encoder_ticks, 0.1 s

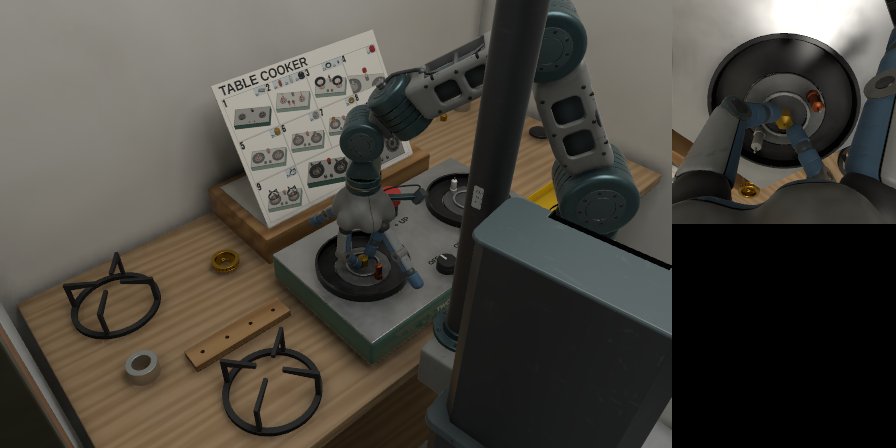R joints -40 -84 20 112 0 48 -55, -9 407 105, 0 0 -100, -100 3 0, 16, tips 0 -17 158, 124 0 138, 0 17 158, -124 0 138. Torso joints 584. Base. Camera -613 -91 832, 56 52 -64, 67 -74 -2
1597,1095,2273,3324,2053,2596,1417,16,0,-17,158,124,0,138,0,17,158,-124,0,138,584,0,0,2048

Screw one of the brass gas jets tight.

1589,1104,2270,3328,2052,2596,1701,1,0,-14,156,123,0,139,0,8,154,-122,0,140,584,0,0,2048
